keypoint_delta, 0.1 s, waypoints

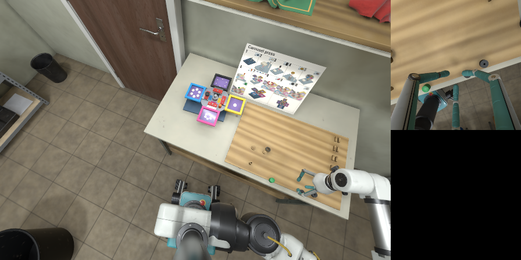R 521 891 49, -1 100 0, 28 1 -96, 38, tips 0 -25 199, 22 12 200, -22 13 200. Base. Camera 961, -1 93 36, 100 1 0

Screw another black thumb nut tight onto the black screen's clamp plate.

R519519472501500495499499504t500501500i499499500m500500500 B500500500
